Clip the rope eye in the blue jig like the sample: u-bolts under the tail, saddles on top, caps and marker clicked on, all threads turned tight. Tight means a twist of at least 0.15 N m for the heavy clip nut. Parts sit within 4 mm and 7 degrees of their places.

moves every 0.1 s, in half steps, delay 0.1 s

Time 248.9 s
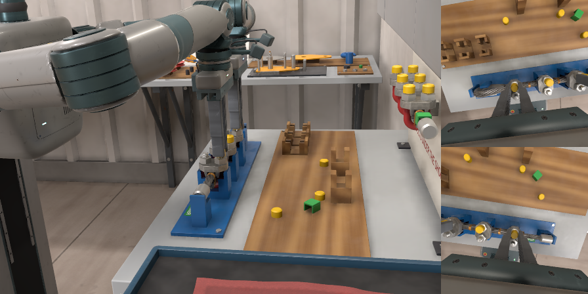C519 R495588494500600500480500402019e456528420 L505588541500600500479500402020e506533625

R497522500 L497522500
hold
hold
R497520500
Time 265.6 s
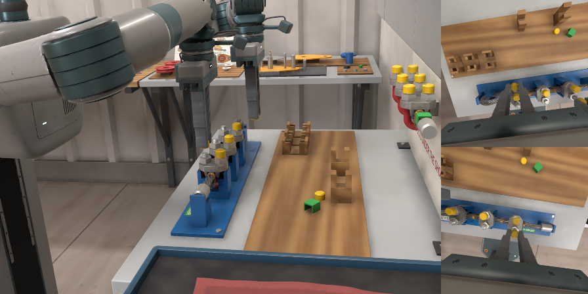C519 R487583496500600500480500402019e454524418 L510580540502600499479500402020e505528624

L421516515
L458526507
R500498500 L482522503
hold
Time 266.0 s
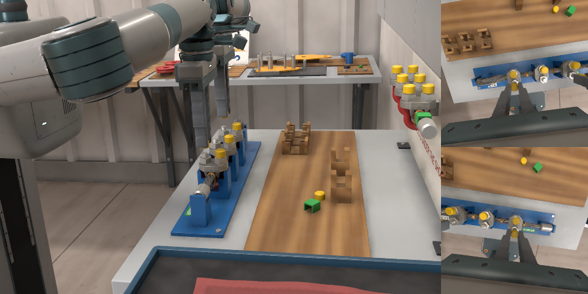C519 R487583496500600500480500402019e454524418 L497582542501600500479500402020e505528626

hold
hold
hold
hold
hold
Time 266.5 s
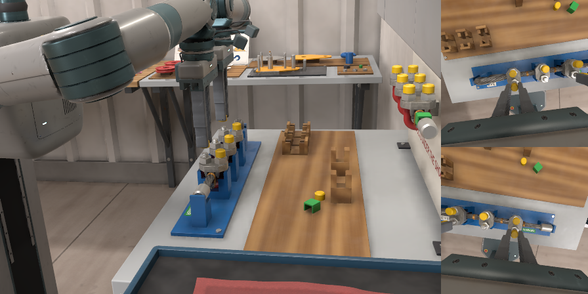C519 R487583496500600500480500402019e454524419 L497583543500600500479500402020e505529626

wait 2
R497510500 L498510499
R496520499 L498522499
R496530499 L498530499
R497530500 L498530499
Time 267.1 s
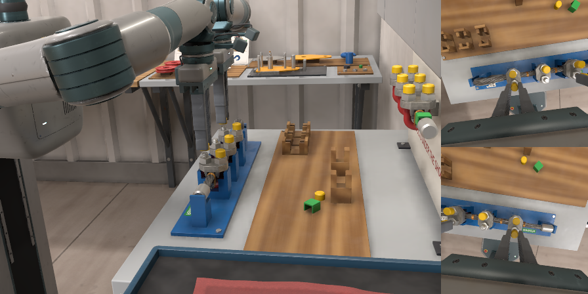C519 R487586496500600500480500402019e454526418 L497586542500600500479500402020e505531626

L497520500
L497510500
R497504500
hold
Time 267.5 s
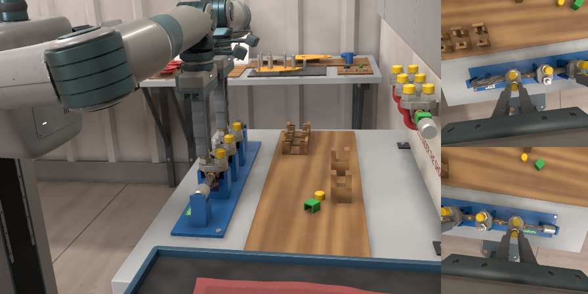C519 R487588496500600500480500402019e455527418 L497588542500600500479500402020e505533626

hold
R499506502 L498508499
R499510502 L498510499
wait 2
R500510500
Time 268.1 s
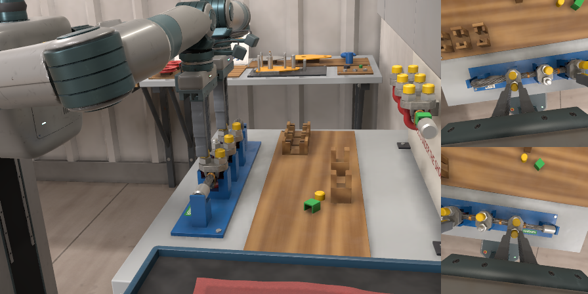C519 R487588496500600500479500402019e455528418 L497588542501600500479500402020e505533626

hold
hold
R500502500 L500502500
R500496500 L498496499
R500494500 L498494499
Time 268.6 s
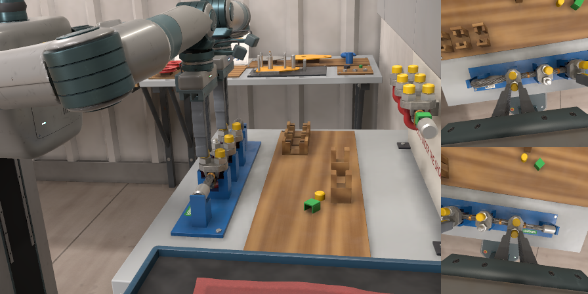C519 R487588496500600500480500402019e455528418 L497588542500600500479500402020e505533626

R497494500 L497494500
hold
hold
hold
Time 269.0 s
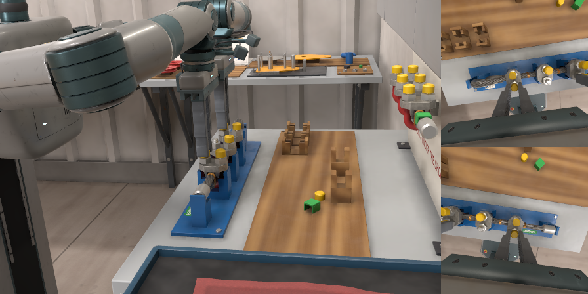C519 R487588496499600500480500402019e455528418 L497588542500600500479500402020e505533626

R497496500498500499512
hold
hold
R497496500
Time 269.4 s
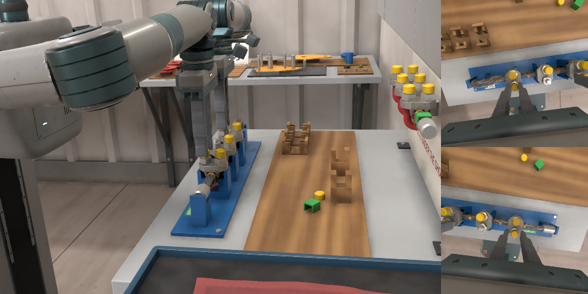C519 R487588496500600499480499402031e455527418 L497588542500600500479500402020e505533626

R497484500
R501470496500502500500
R516464474500516500500
R532466448500534500500 L497494500501500498512
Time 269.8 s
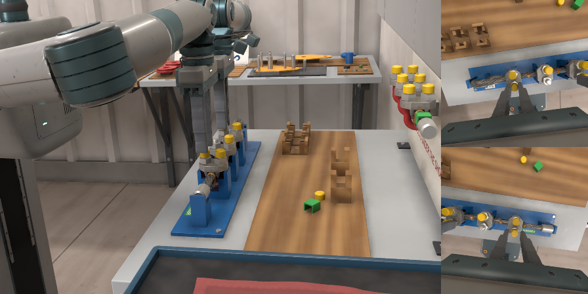C519 R488584495500600499477499403031e454525418 L497588542500600500479499402020e505533626

R546478424501556498500 L497496500
R554490412501572498503e468494463
R555498411500580500500
R554500415500584500503 L498498499
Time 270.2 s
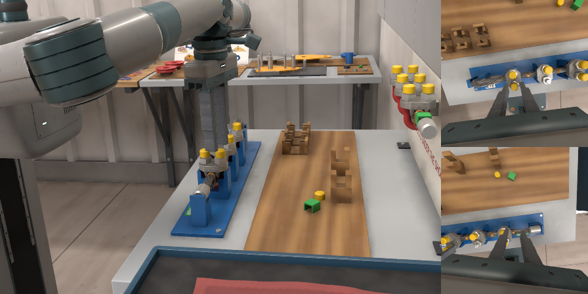C519 R496581481500600500443500418034e449524412 L497588542501600500479500402032e505532626

R550500422498584499500 L500482500
R547500427498584499500 L503466497
R544498430498584499500 L520454475
R543498432498584499503 L543456447
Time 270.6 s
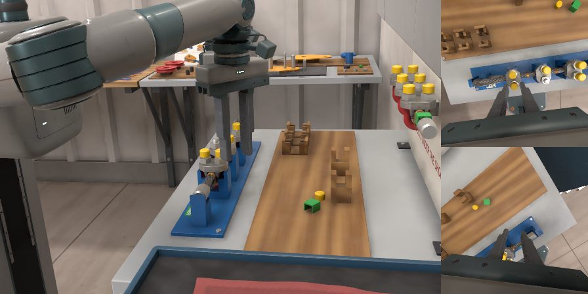C519 R505582468499600500410499456036e445524409 L498584541500600500479500402032e505530624

R544500430498584499500 L570472415e516486415
R544500430500584497500 L589494392500500500503e516494395
R545500429500584497500e495494496 L599512379
R547498427500584497500 L601520376
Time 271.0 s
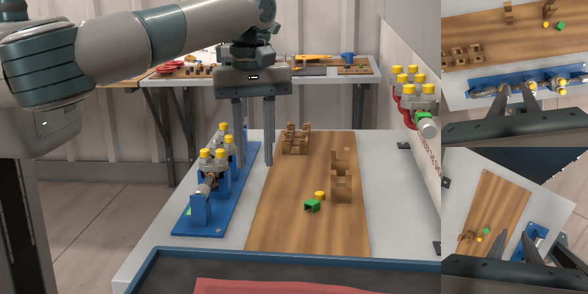C519 R513582456500600500400500505039e444524407 L512581525499600501479500402035e508528608

R548498423498584499500 L601522376
R549498421498584499500 L603526377
R551500418498580499500 L604532379
R553500419498572499500 L601542383498500496503
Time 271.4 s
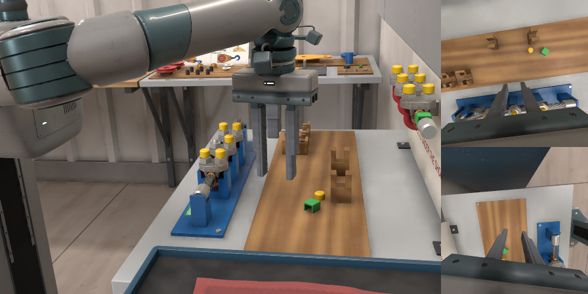C519 R522582442499600500415500553039e444523407 L529585503499600501479500402035e507529584

R544498430498556499500 L590560393
R535498448498538499500 L576576410
R520496470498520499500 L554580441
L531570468
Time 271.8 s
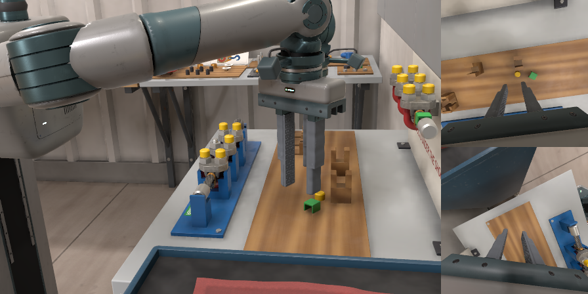C519 R528582431499600500433499574039e446524410 L543597486499600501479500402038e502535561

L513550490
L504530498
hold
hold
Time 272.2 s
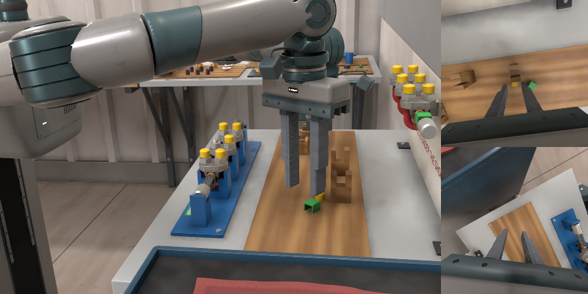C519 R529582431500600500433500574039e446523410 L545604485500600500479500402038e501539558

hold
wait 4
R499498504
R498498506 L498498506
hold
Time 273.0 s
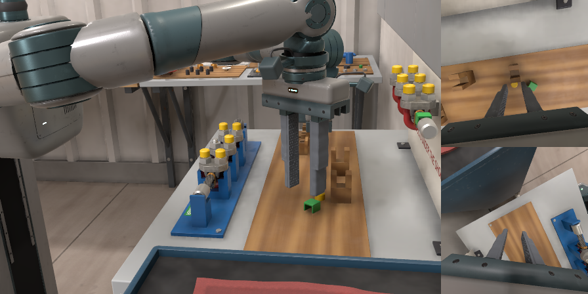C519 R529582431500600500433500574039e446523410 L545604484500600500479500402038e501539558

hold
hold
hold
L497516503
L497532503
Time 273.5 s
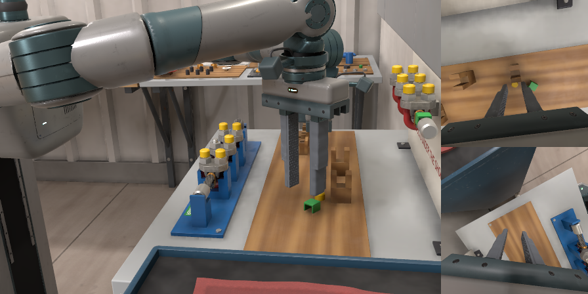C519 R529582431500600500433500574039e446523410 L545604485500600500479500402038e501539559

L497540503
L497534503
hold
L497508503500500500462
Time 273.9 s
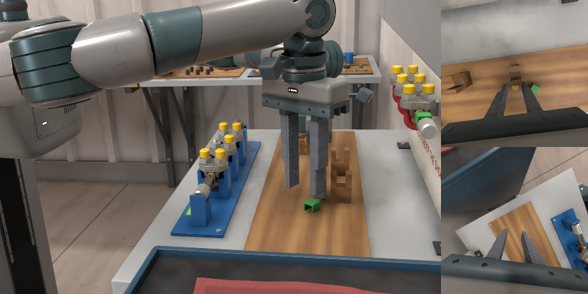C519 R529582431500600500433500574039e446524410 L545610485500600500479500402038e501543559

hold
hold
hold
hold
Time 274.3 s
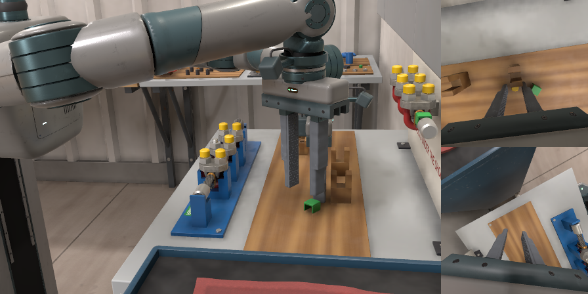C519 R529582431500600500433500574039e446523410 L545611485500600500479500402023e501543559

hold
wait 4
L499494502
L497482503
L495466503
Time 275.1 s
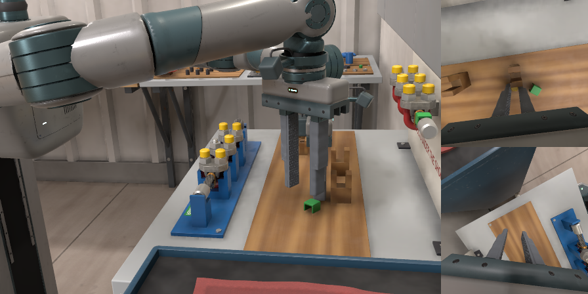C519 R529582431500600500433500574039e446523410 L545611485500600500479500402020e501543558

L483440512
L468420523
L441410540
R498498506 L419410555
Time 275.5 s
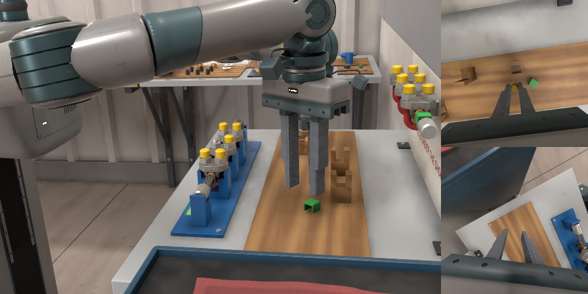C519 R529582431500600500433500574039e446523410 L541599487501600500479500402020e504536565

R502502523 L397420569
R508508548 L387432575
R515516582 L381444579
R523522611 L379450579
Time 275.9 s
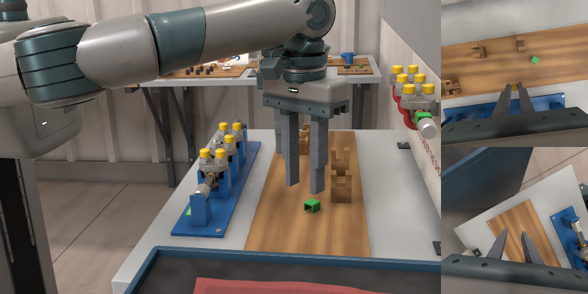C519 R530584437500600500433500574039e449524412 L523587499502600500479500402020e507530583

R528530634 L376456582
R532538645 L377458581
R530550641e559524582 L383468577
R525562624e553530577 L393482570
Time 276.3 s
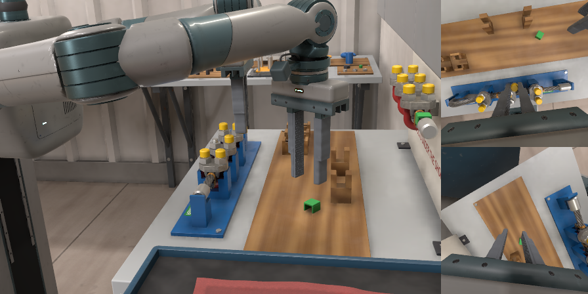C519 R536590461500600499433500574039e459527424 L503580513502600499479500402020e508526596

R517566586e537532556 L420504554
R509562552 L448520532
R504544521 L473524514
R499528507 L488520505
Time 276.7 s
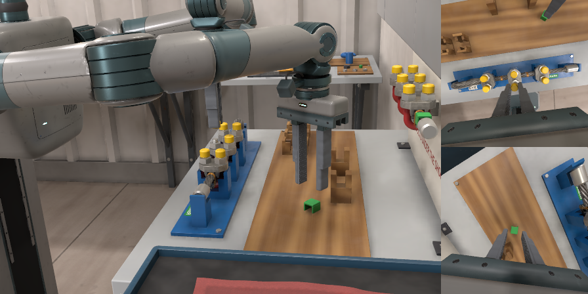C519 R538601472499600499433500574039e464532431 L492582520501600500479500402020e508527602

R499512502
L497504500
hold
hold
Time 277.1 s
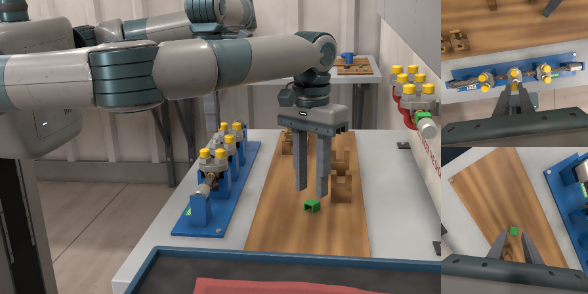C519 R539603472500600500433500574039e464533431 L492583520500600500479500402020e508528602

hold
hold
hold
R497498497 L498498499
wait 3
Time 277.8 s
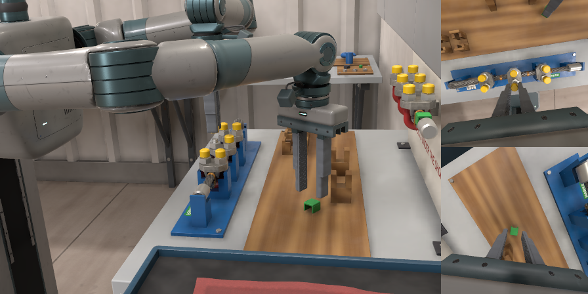C519 R538603472500600500433500574039e464533431 L492583520500600500479500402020e508528602

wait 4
R497516500 L497510497
R497534500 L497520497
R497542500 L497530497
R500536500 L498530499
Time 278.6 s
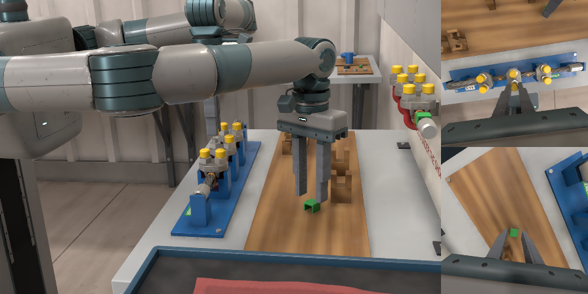C519 R538608472500600500433500574039e464535431 L492586519500600500479500402020e509530601

R499520502 L497522500
hold
hold
hold
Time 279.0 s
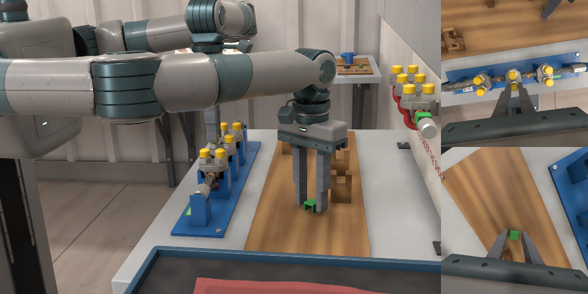C519 R538610472500600500433500574039e464537431 L492588519501600500479500402020e509532601

R498500499500500500461
hold
hold
R499498502
R499494502
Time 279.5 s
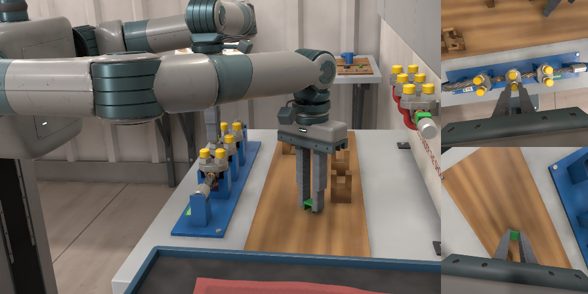C519 R538610472500600500433500574022e464537431 L492588519500600500479500402020e509532601

R499480502
R499464502
R499448502
R497446500
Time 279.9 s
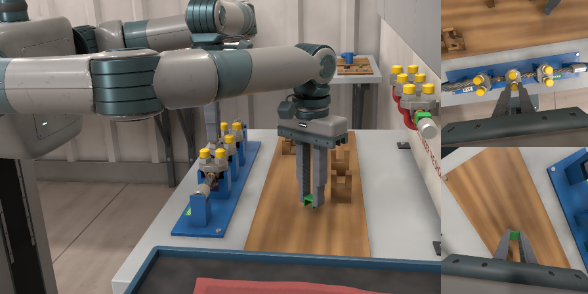C519 R538606472500600500433500574022e464534431 L492588519500600500479500402020e509532601

R497458500
hold
hold
R500498500
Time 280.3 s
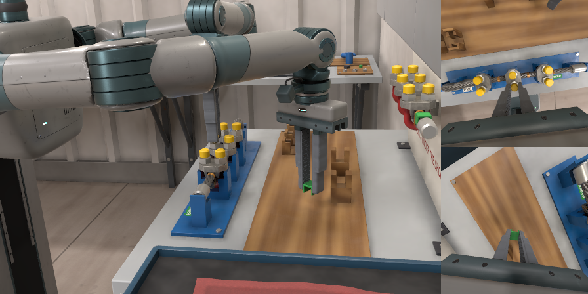C519 R538601472500600500433500574022e464532431 L492588519500600500479500402020e509532601

hold
hold
L499512502
L499520502
hold
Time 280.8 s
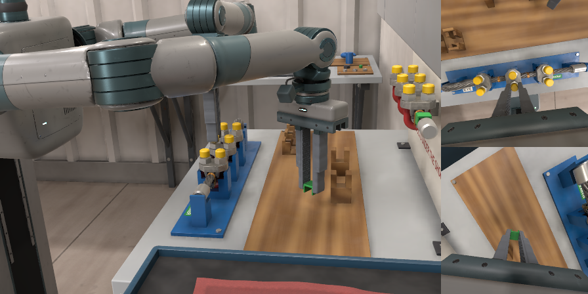C519 R538601472500600500433500574022e464532431 L492588519501600500479500402020e509532601

L499520502
hold
hold
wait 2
L499506502e500500503
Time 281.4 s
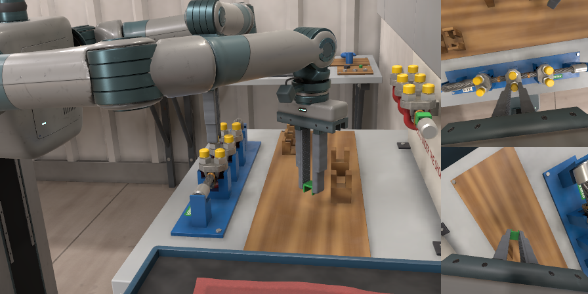C519 R538601472500600500433500574022e464532431 L492589519501600500479500402020e509532601

L499496502
L497494500
L497494500
hold
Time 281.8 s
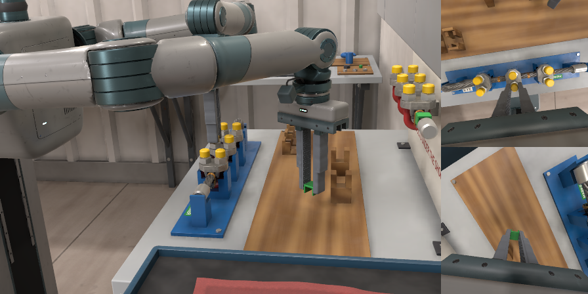C519 R539601472500600500433500574022e464532431 L492589519500600500479500402020e509531601

hold
hold
hold
L497496500500500500512
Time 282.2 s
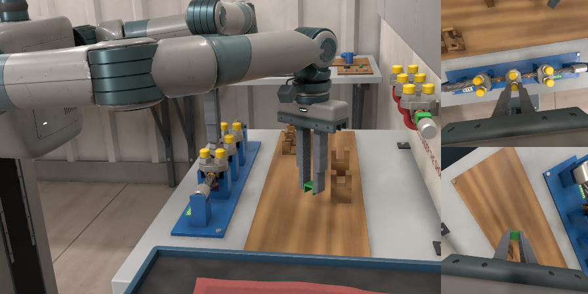C519 R539601472500600500433500574022e464532431 L492589519500600500479500402020e509531601

hold
hold
R496496502 L499496502
R487486503500496500500 L499484502
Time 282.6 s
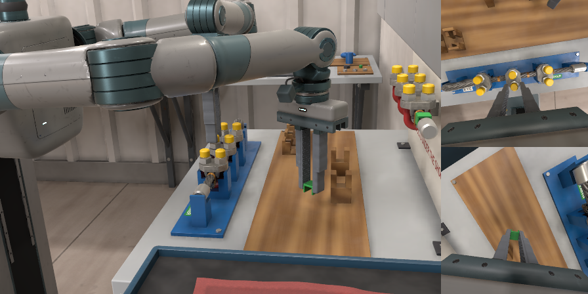C519 R538601472500600500433500574022e464532431 L492588519500600500479500402032e509531601

R471474504500492500500 L499466504
R440468507500482500500 L502442523
R407466512500472500500 L505428548500500500508
R379468515502458501500 L514428587
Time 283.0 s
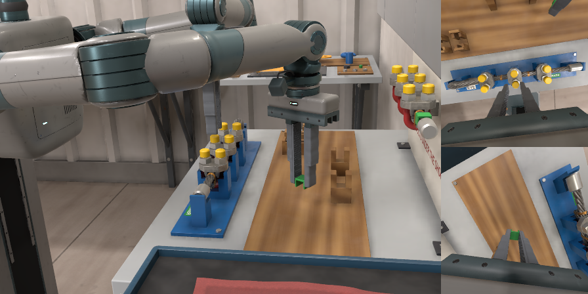C519 R530597473501600499427501568022e460529425 L493580522500600500479500402039e508526604

R364470518502448501500 L519440619500500500512e478466622
R357470517500442503500 L526456642e469476645
R355472519500440503500 L528470652500500500509e461490649
R362474517500448503500 L528478655e451496651
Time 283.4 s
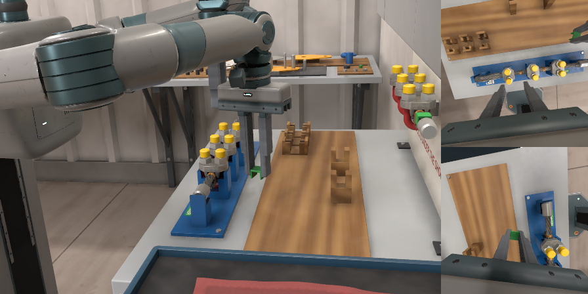C519 R507592476501600499409501541022e450526413 L497572544500600499479499402060e503522627

R376480515500456503500 L528480652e439488647
R406494511500470503500 L526480645e435490633
R434508508 L523482633e439502613
R465514505500492503500 L519486606e450510586
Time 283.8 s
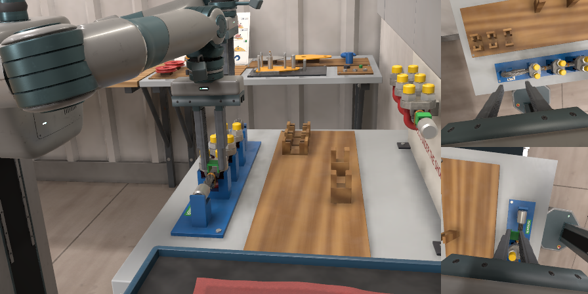C519 R490590478501600500402501522022e444525407 L502569569500600499479499402060e493521652

R483514502 L515490577
L507494542
hold
hold
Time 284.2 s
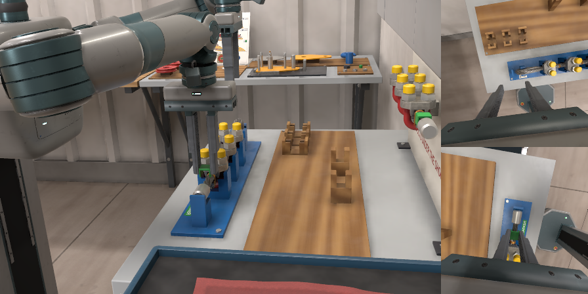C519 R488592479500600500402500520022e443526406 L504568579500600499479499402060e488522660

hold
hold
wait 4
R498506499
R498516496
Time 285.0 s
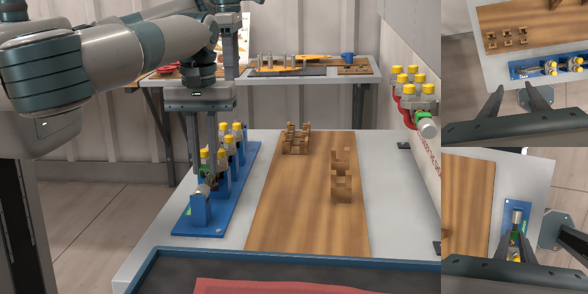C519 R488592479500600500402500520022e444526406 L504568579500600500479500402060e488522660

R498524496
R497526497
R496526499
R496524499 L497498500
